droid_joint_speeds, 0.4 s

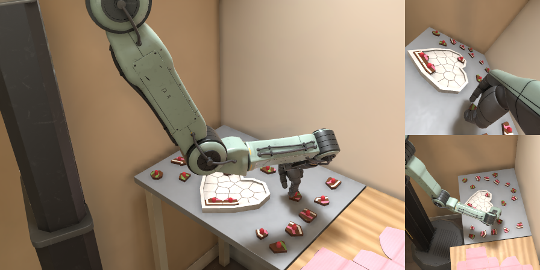R joints 8 17 70 37 -88 -93, 560 53 871, -1 0 -100, 13 99 0, 11, tips 19 35 149, 21 77 150, 8 53 89, -13 48 80. Torso joints 823. Camera -115 -803 1719, 35 78 -52, 90 -43 -4

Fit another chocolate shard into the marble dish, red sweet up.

[0.09, 0.29, -0.47, -0.04, 0.68, 0.62, 0.90, 0.000, 0.000, 0.000, 0.000, 0.000, 0.000, 0.000, 0.000, 0.000, 0.000, 0.000, 0.000, 0.000]
